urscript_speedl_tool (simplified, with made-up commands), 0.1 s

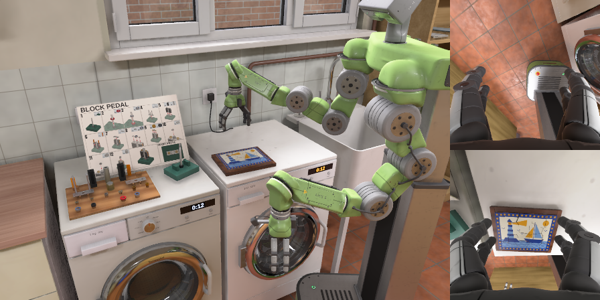R 39 596 1518, 0 100 0, 90 0 44, 110, tips 18 -63 147, 18 63 146, -18 63 146, -18 -63 146. L 163 792 877, 0 100 0, 5 0 100, 126, tips 18 74 147, 18 -74 147, -18 -74 147, -18 74 147. Base. Camera 1603, 0 43 90, 100 1 0

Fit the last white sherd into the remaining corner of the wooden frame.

halt
